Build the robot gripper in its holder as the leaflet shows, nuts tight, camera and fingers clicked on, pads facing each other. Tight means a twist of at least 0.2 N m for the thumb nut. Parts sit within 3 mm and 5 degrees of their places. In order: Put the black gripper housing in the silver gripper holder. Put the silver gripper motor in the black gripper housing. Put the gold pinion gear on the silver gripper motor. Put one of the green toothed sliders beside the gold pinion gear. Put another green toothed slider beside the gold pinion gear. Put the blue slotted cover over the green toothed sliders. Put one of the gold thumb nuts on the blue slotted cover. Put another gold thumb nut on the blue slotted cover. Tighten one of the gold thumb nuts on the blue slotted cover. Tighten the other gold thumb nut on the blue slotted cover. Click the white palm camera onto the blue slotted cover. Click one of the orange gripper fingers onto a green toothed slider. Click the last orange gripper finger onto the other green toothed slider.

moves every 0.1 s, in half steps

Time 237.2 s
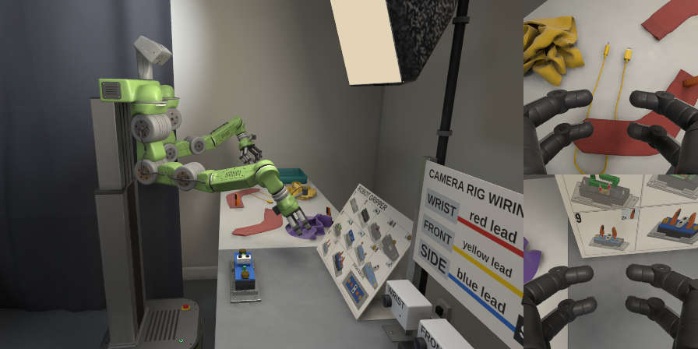C514 R540622539557582503505500400030t518477631i518522631m482522630r482478630e432580563 L488602728543582461433500426034t518525631i518475630m482475630r482525630e408574702

R519500517
hold
hold
hold
B499500500
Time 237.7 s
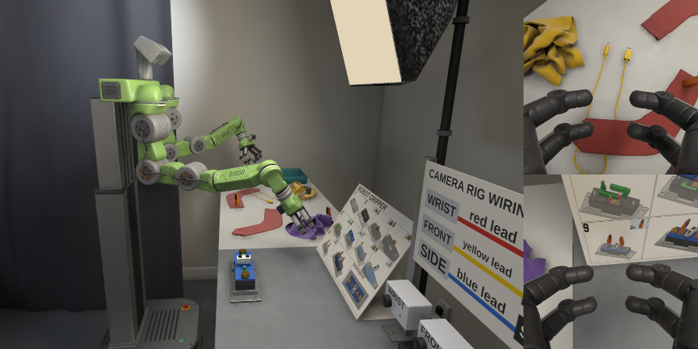C514 R543622542558581503505500400030t518477631i518523631m482523630r482477631e434580564 L488602728543582461433500426034t518525631i518475630m482475630r482525630e408574702

B491500500
B477500500
B462500500
B452501501
B446501501
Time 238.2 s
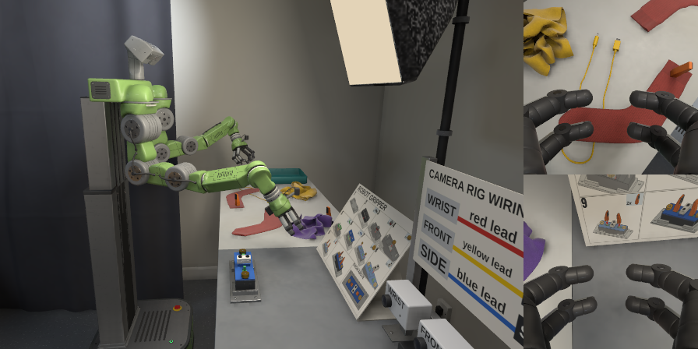C514 R530622541558581503505500400030t518477631i518523631m482523630r482477631e419581563 L474602727542582461433500426034t518525631i518475630m482475630r482525630e393574700

B446501500
B451500500
B463500501
B478500501
B494501501
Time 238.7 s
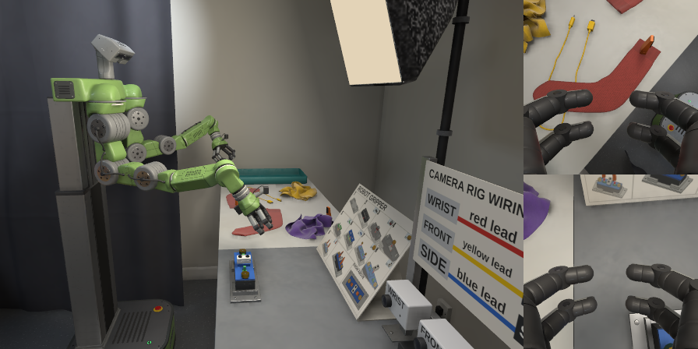C514 R506621538559581503505500400030t518477631i518523631m482523630r482477631e397580560 L449601724543582462433501426034t518525631i518475630m482475630r482525630e371574697

B507501505
B517501512
B525502519
B533503526
B540504532
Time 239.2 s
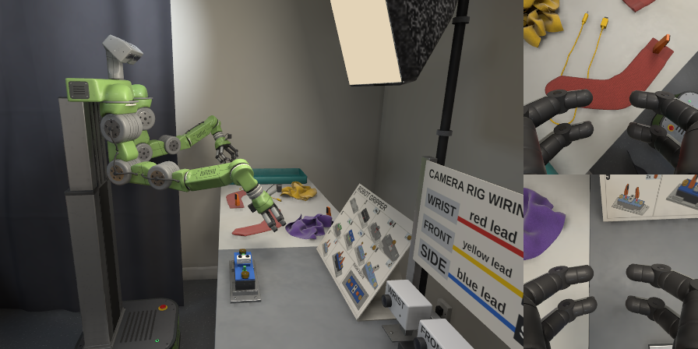C514 R518622547558581506510500400030t518477631i518523631m482523630r482477631e410580566 L454602731544582463436500423034t518525631i518475630m482475630r482525630e376574702

B546505536
B550506540
B553506542
B554506543
B554507543
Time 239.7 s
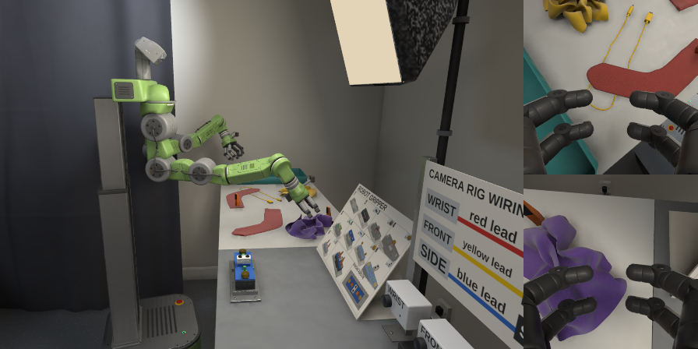C514 R556622587557581515526500403030t518477631i518523631m482523630r482477631e443580586 L463602758550582471449500414034t518525631i518475630m482475630r482525630e390574716

B552506541
B547505538
B542505534
R494496497 B536504528
B529503522
